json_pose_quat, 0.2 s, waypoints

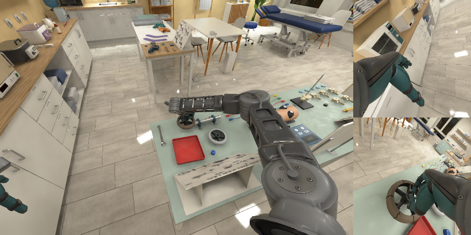R 452 -627 94, -1 0 -100, -31 -95 0, 2, tips 17 34 106, 19 57 108, 7 43 68, -10 40 61. L 599 60 390, 0 0 -100, -100 0 0, 96, tips 15 12 123, 21 -106 124, 4 -106 125, -13 -107 122. Head -60 47. Camera 200 -69 766, 35 -59 -73, -86 -51 0
{"right": {"position": [0.452, -0.627, 0.094], "rotation": [0.001, 0.988, -0.156, -0.003], "gripper": 0.002, "thumb": [0.017, 0.034, 0.106], "index": [0.019, 0.057, 0.108], "middle": [0.007, 0.043, 0.068], "ring": [-0.010, 0.040, 0.061]}, "left": {"position": [0.599, 0.060, 0.390], "rotation": [0.001, 0.707, -0.707, 0.000], "gripper": 0.096, "thumb": [0.015, 0.012, 0.123], "index": [0.021, -0.106, 0.124], "middle": [0.004, -0.106, 0.125], "ring": [-0.013, -0.107, 0.122]}, "head": [-1.039, 0.819]}

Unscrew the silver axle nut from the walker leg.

{"right": {"position": [0.453, -0.629, 0.093], "rotation": [-0.004, 0.995, 0.096, -0.002], "gripper": 0.000, "thumb": [0.018, 0.039, 0.103], "index": [0.020, 0.049, 0.103], "middle": [0.007, 0.043, 0.066], "ring": [-0.010, 0.040, 0.058]}, "left": {"position": [0.600, 0.060, 0.391], "rotation": [0.000, 0.708, -0.706, 0.000]}, "head": [-1.036, 0.820]}
